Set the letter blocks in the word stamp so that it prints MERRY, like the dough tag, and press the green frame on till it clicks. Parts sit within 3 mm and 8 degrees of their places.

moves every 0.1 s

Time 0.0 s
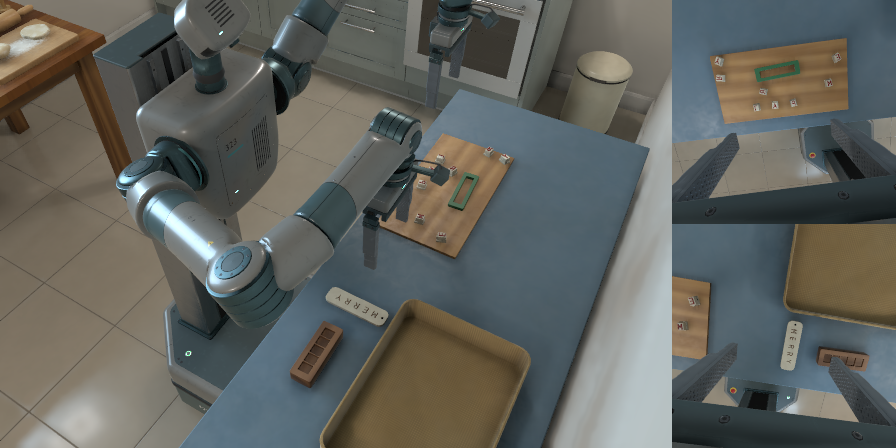C548 R523715434500600500450500414128e467664373 L561696534500600500450500414128e525624611

R499499500 L499499500
B500503501
B500512503
R499499501 B500524506
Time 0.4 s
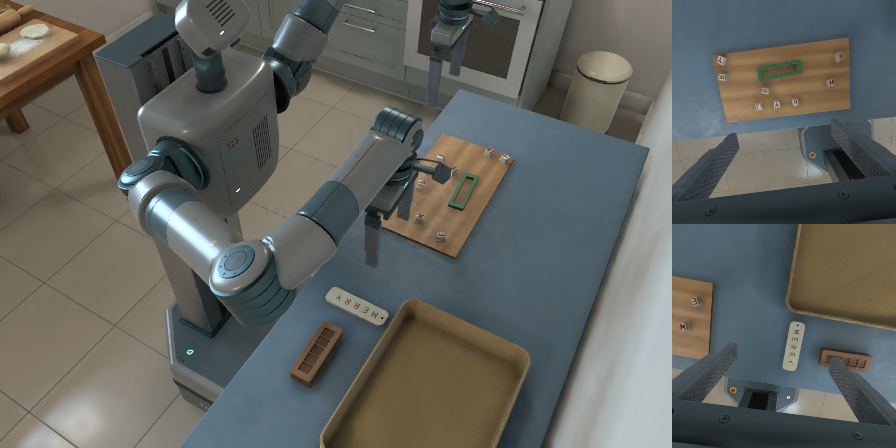C548 R525715436500600500450500413128e468664375 L562696536500600501450501413128e526624613

B499536509
L501501505 B499546512
B498554514
B498560516
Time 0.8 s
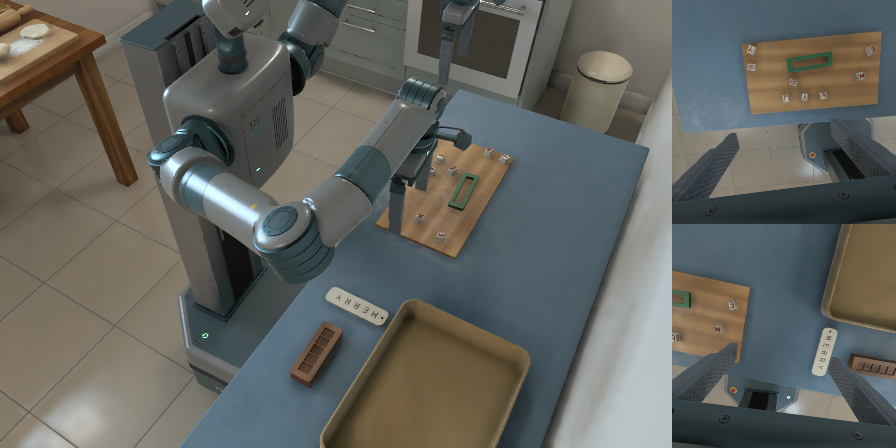C548 R538715459500600500453500411128e482664392 L572696560500600500454500411128e532624633

B498564517
B498566517
B498566517
B499564517
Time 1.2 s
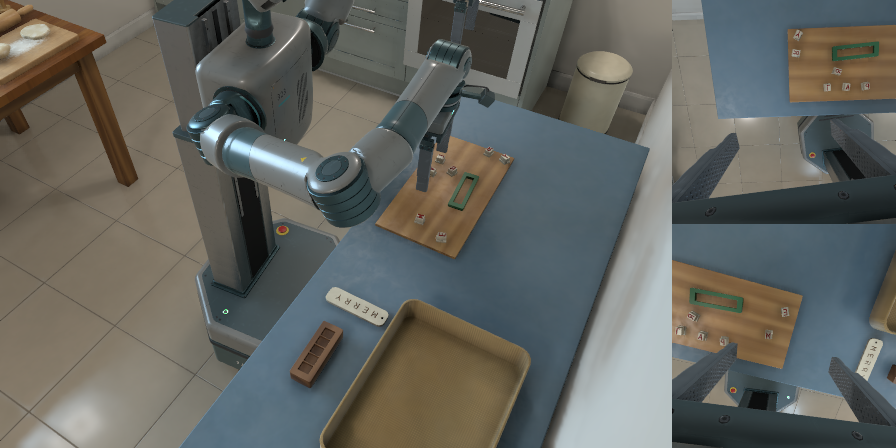C548 R553715490500600500458500409128e501664420 L582696593500600500458500409128e538624663

B499559515
B499551513
B499542511
B499532509
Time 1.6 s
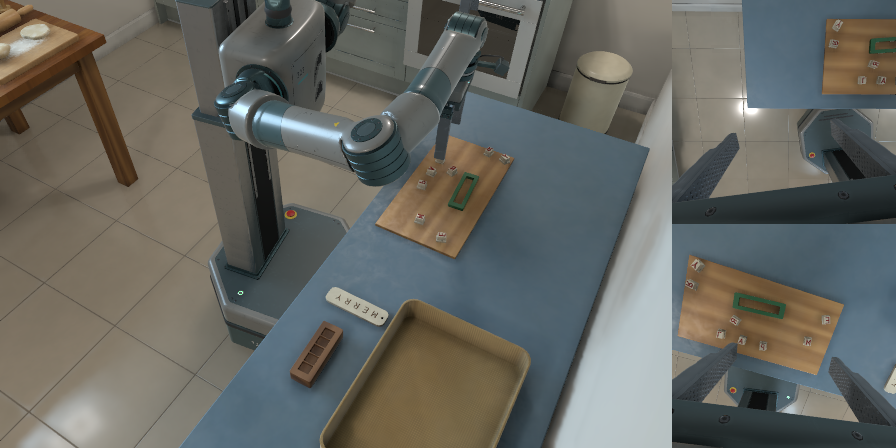C548 R564714513500600500461500408128e515664443 L589697617500600500462500408128e543624687

B499520506
B500508502
hold
hold
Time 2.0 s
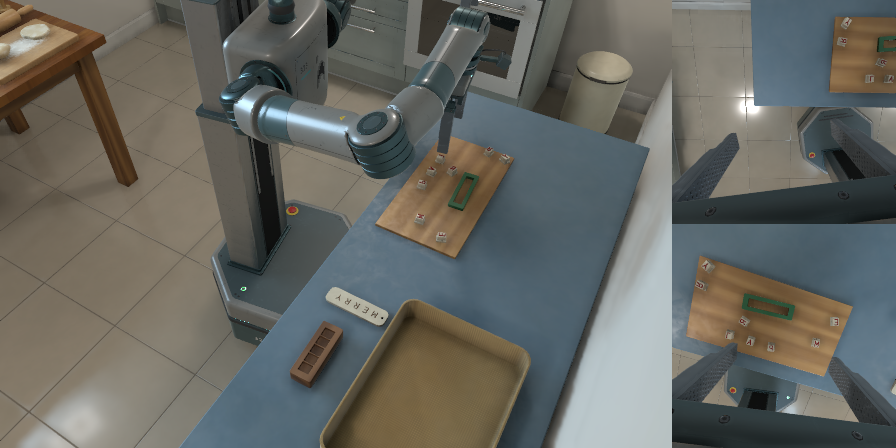C548 R566715516500600500462500408128e518665448 L590696620500600500462500407128e544623692

hold
hold
hold
hold
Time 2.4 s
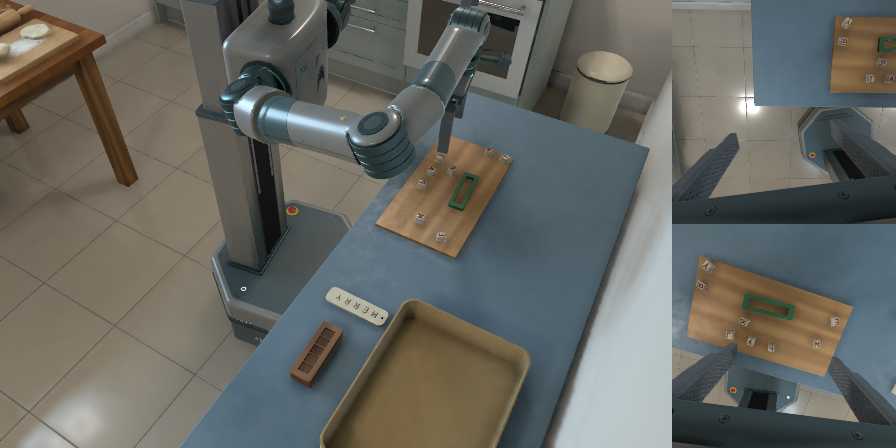C548 R566715517500600500462500408128e519664449 L590696621500600500462500407128e544624692

hold
hold
R496505496500506500491
R493511493500513500475
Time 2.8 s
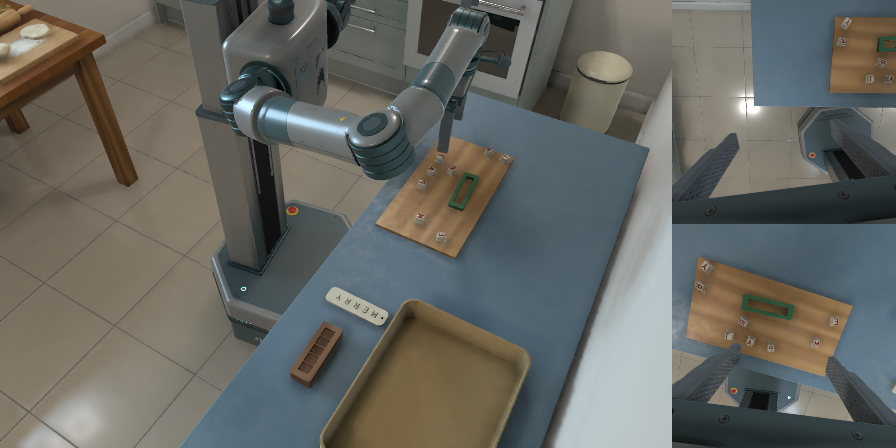C548 R566715516500600500459500409104e518664448 L590696621500600500462500407128e544624692

R489520487500522500500
R486527482500530499479
R483535477500538499500
R481540475500543500479e477515475
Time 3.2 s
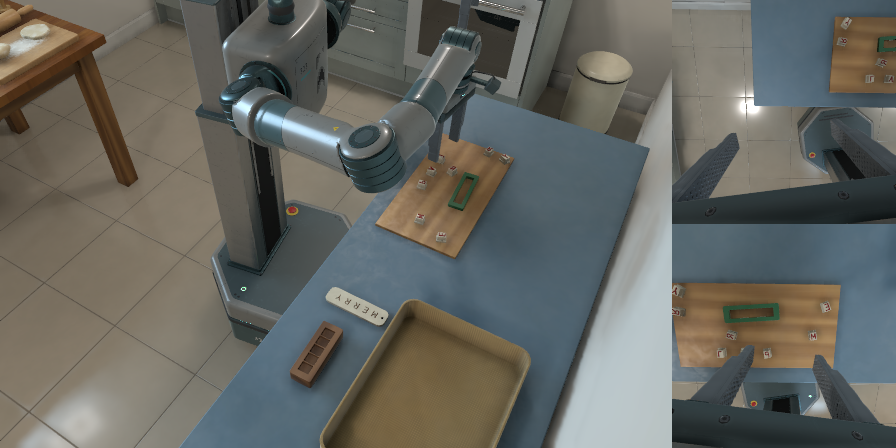C548 R562724511500600500432500426067e514668443 L590696621500600500462500407128e544624692

R480544475501546500500
R481547476501548500479
R482549477501548500500
R483550479500549500497
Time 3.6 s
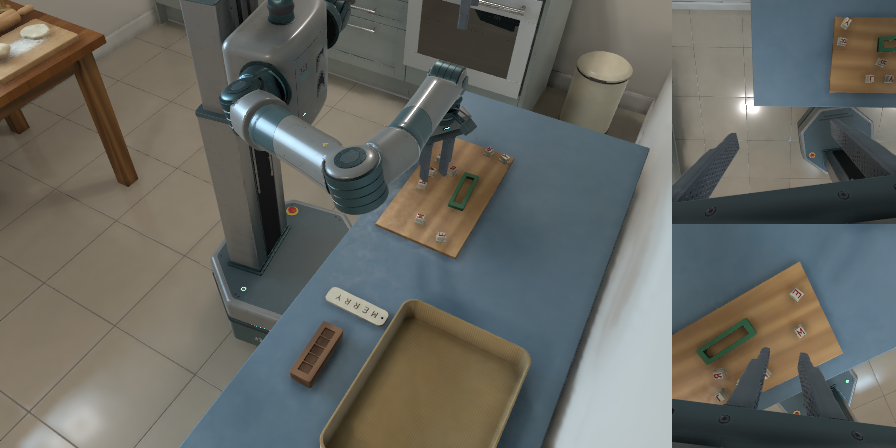C548 R556739504500600500405500469036e507674436 L590696621500600500462500407128e544624692

R484550481500548500500
R486550483500548500500e486524486
R488546486500543500500e488522488
R491539489500537500500e492519492
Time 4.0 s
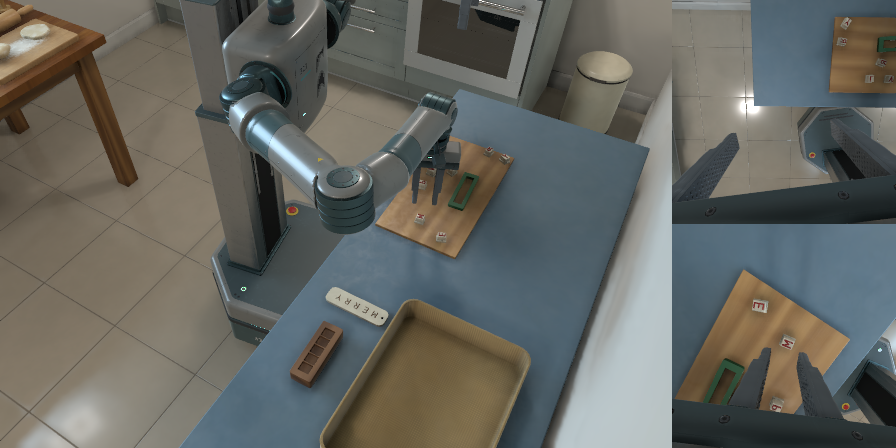C548 R552754498500600500402500518036e502681431 L590696621500600500462500407128e544624692

R493529493500527500500e494514494
R496520496500519500500
R497511498500511500500
hold
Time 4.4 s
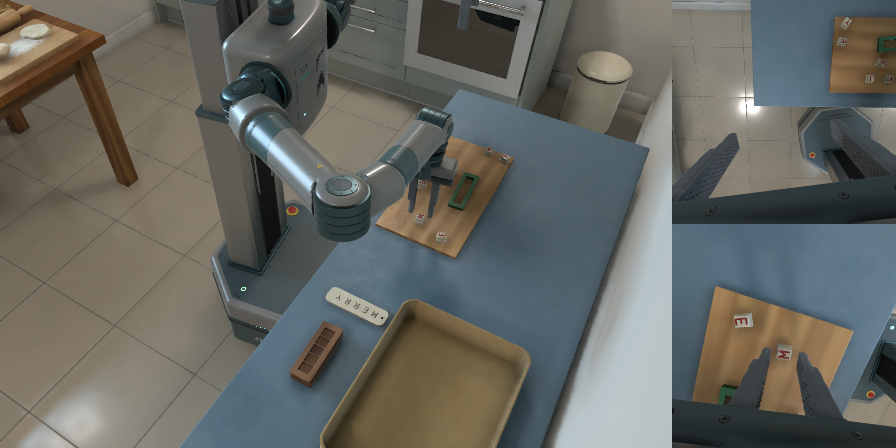C548 R551761497500600500408500538036e500685429 L590696621500600500462500407128e544624692

hold
hold
R499500500
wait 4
R498499500
hold
hold
hold
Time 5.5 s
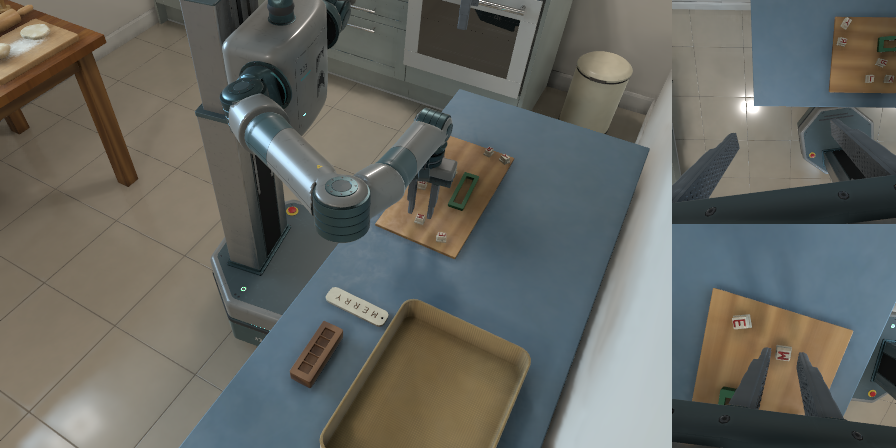C548 R551761497500600500408500539036e500685429 L590696621500600500462500407128e544624692

R500507501
R500514501
R500517501
R499514500
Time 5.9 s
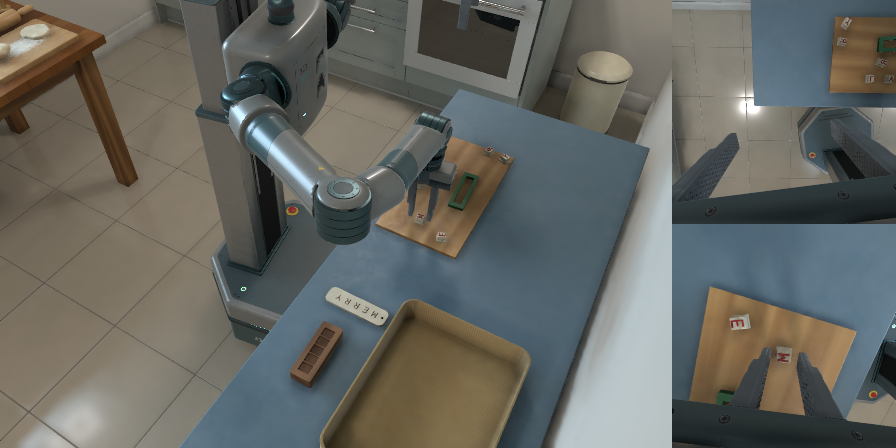C548 R551764497500600500408500539036e501687429 L590696621500600500462500407128e544624692

R499508500500500499500
hold
hold
R499500500500500500473
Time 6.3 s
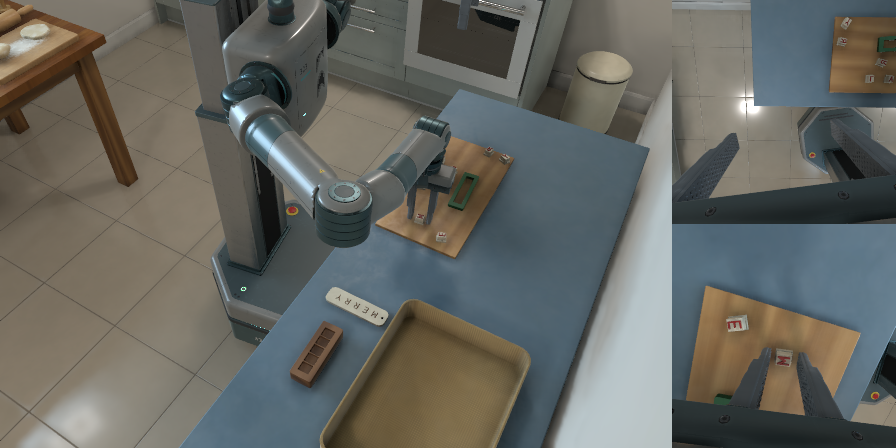C548 R551767497500600500408500539036e501688429 L590696621500600500462500407128e544624692

hold
hold
hold
R499497500
R499487500
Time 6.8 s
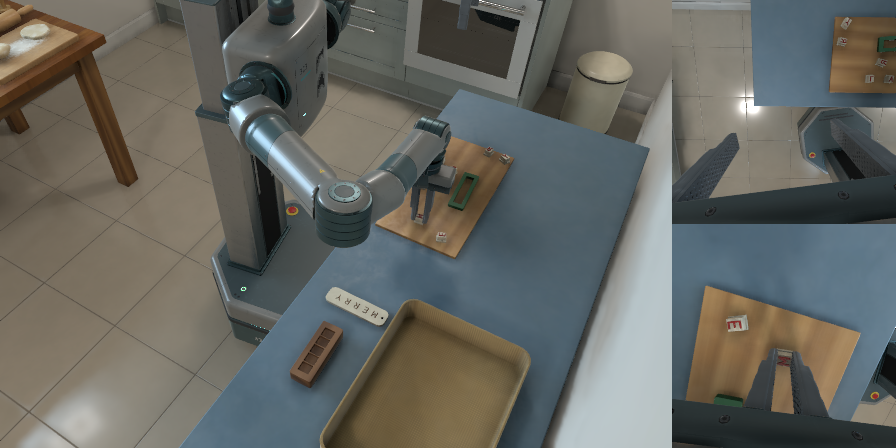C548 R551767497500600500408500539018e501688429 L590696621500600500462500407128e544624692

R498475498
R494467491
R488467483
R480476470500501500500e464488483
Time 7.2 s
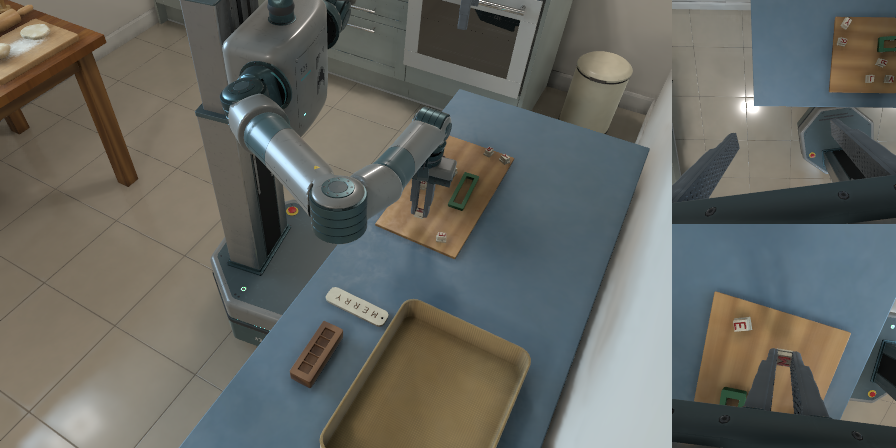C548 R550758495500600500408500539018e498684428 L590696621500600500462500407128e544624692

R473487460
R466494450500502500500
R462498445500502500500
R461499441
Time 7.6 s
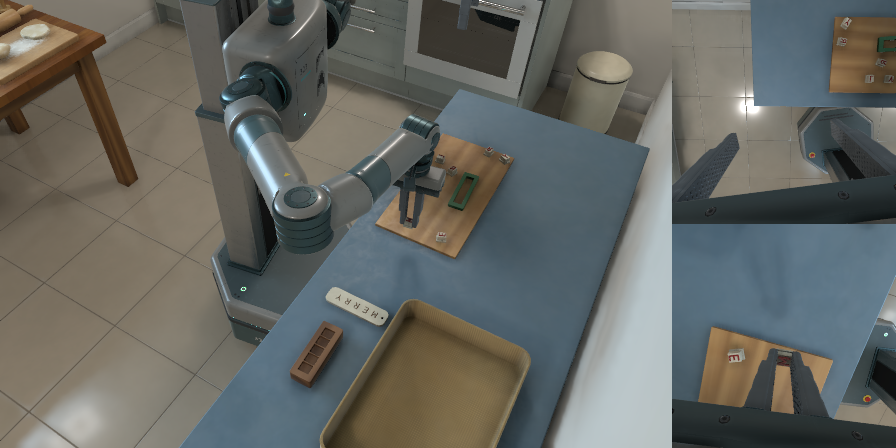C548 R540755481501600500409500541018e480684421 L590696621500600500462500407128e544624692

R460500440500502500500e426508481
R460500440
R460499440499502501500
R460499440499502501500
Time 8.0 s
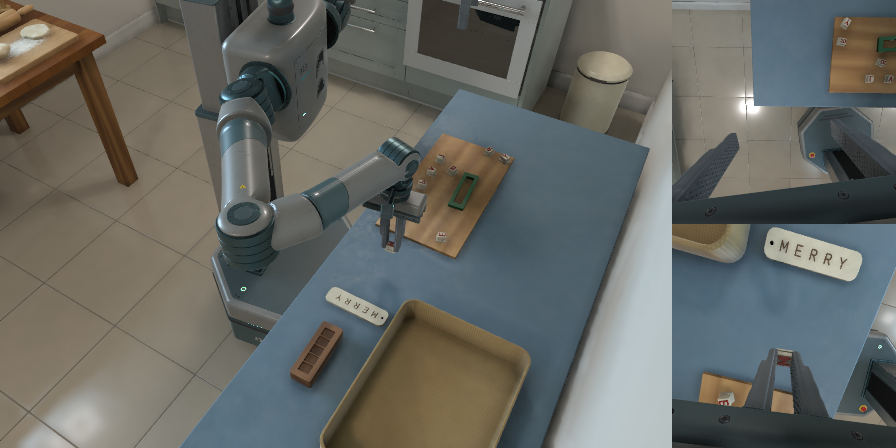C548 R528755463501600501409500542018e457687415 L590696621500600500462500407128e544624692

R459500440499502501500
R459500440499502500500
R459500440499502500500
R460499440499502500500
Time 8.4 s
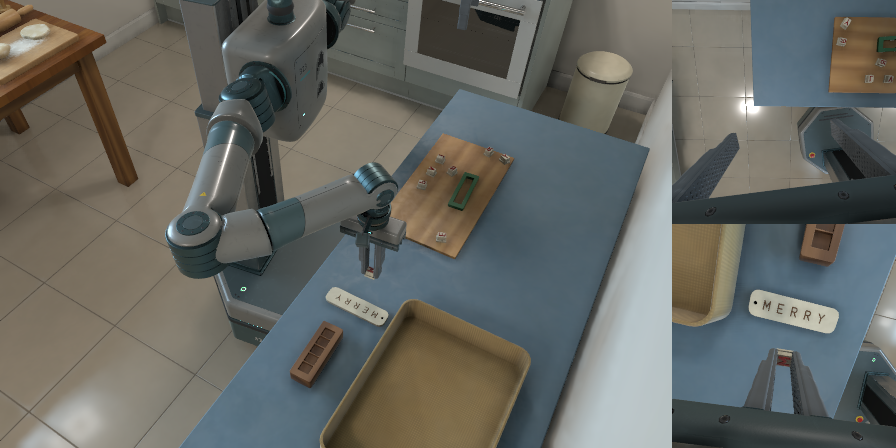C548 R516756444501600501410501544018e435692415 L590696621500600500462500407128e544624692

R460499440500502501500
R460499440500503501500
R460499440
R459500440499502500500
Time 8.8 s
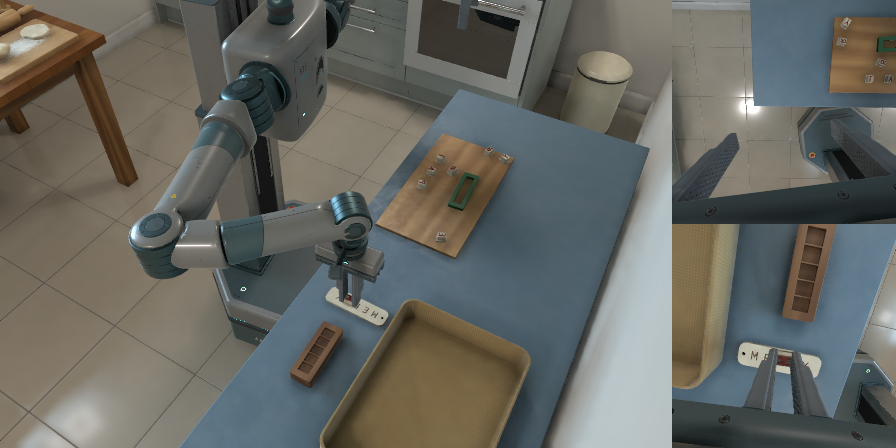C548 R505756428500600501411500546018e419695419 L590696621500600500462500407128e544624692

R459500440499502500500
R459500440499502500500
R461500441499502500500
R465502447e480507508
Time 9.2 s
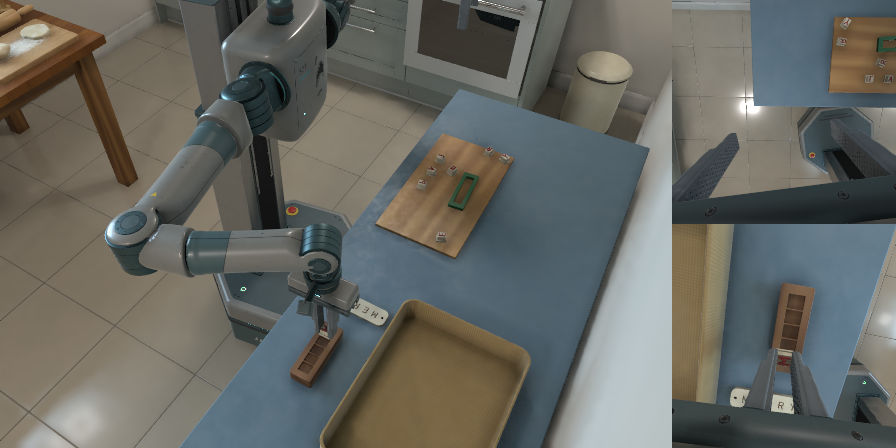C548 R491756407501600501412500548018e407697422 L590696620500600500462500407128e544624692

R470504455499502500500e486506507
R477505467e491505505
R484504478e494502503
R490502487e497501502
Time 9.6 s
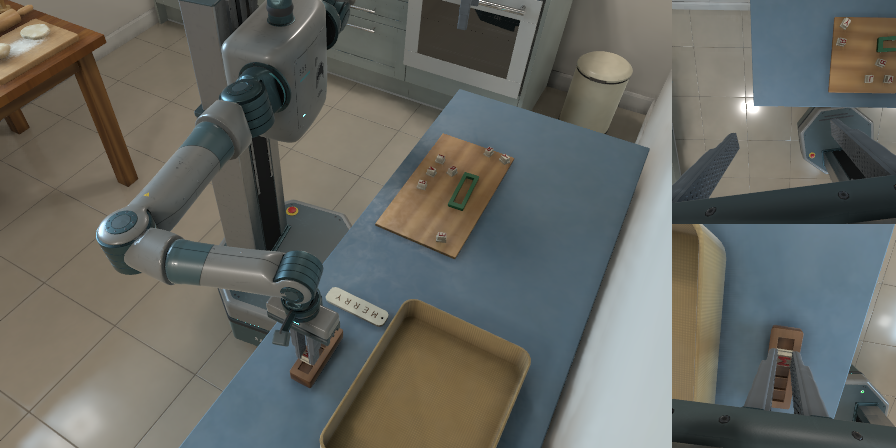C548 R483758395501600501413500550018e403699424 L590696620500600500462500407128e544624692

R495501494e500501501
R498500498499500500500
hold
hold
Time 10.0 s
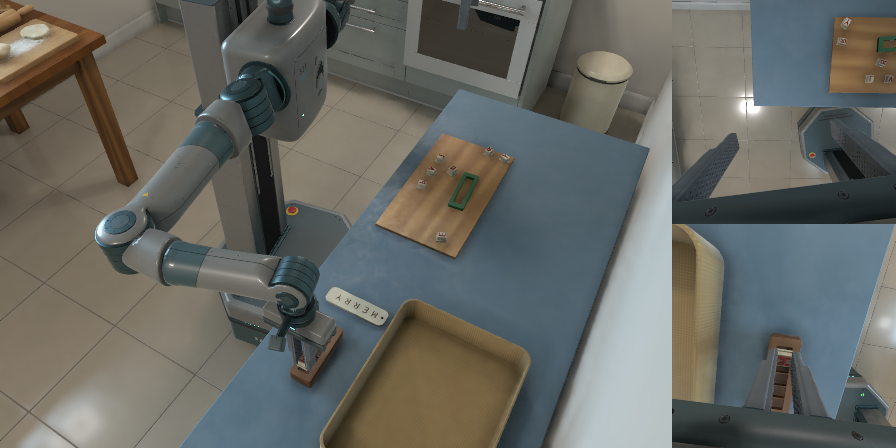C548 R481758393501600501413500550018e403699424 L590696620500600500462500407128e544624692

hold
hold
R500501502
R500503502500499500500
R500505502
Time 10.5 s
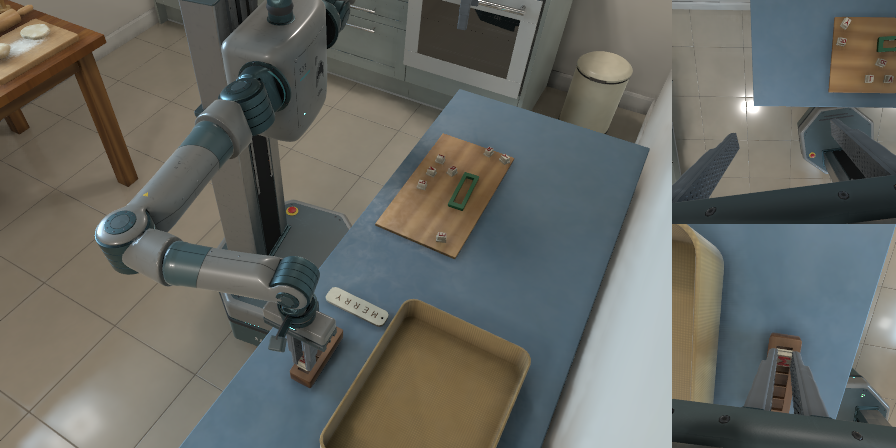C548 R481759393501600500413500549018e403699424 L590696620500600500462500407128e544624692

R500505501
R500505501
R500505501
R499505501
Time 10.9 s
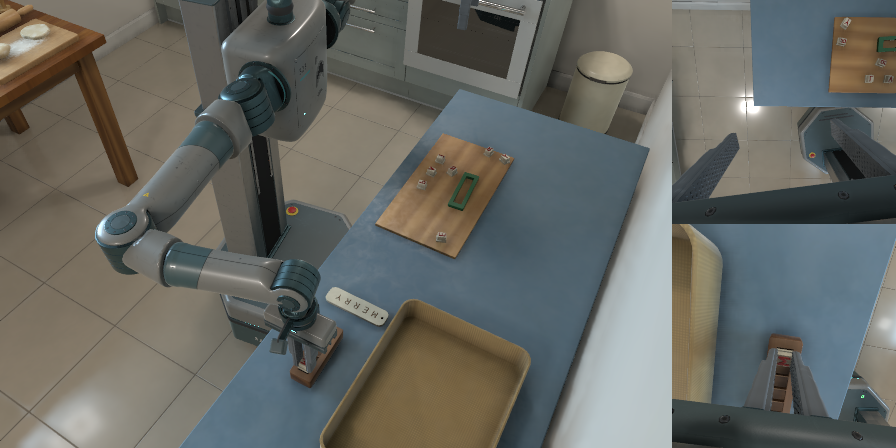C548 R482761393500600500413500549018e403699424 L590696620500600500462500407128e544624692

R499505501
R499506501
R499505501
R499504501
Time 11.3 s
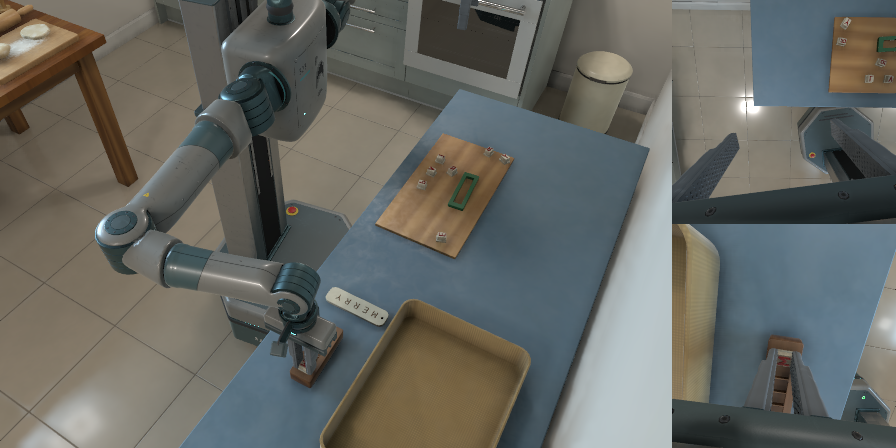C548 R481763393500600501413500549018e402699425 L590696620500600500462500407128e544624692

hold
R500500501
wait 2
R500499501499500500515
hold
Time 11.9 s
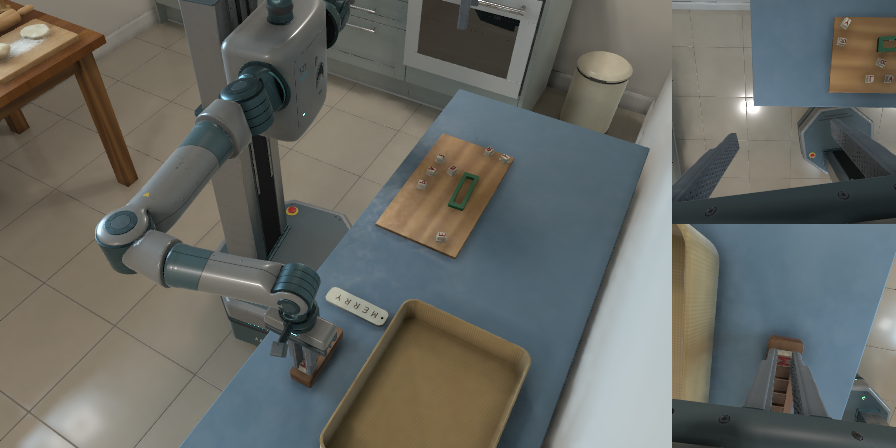C548 R482763393500600500413500549018e402699425 L590696620500600500462500407128e544624692

hold
R499499501500500500500
hold
hold
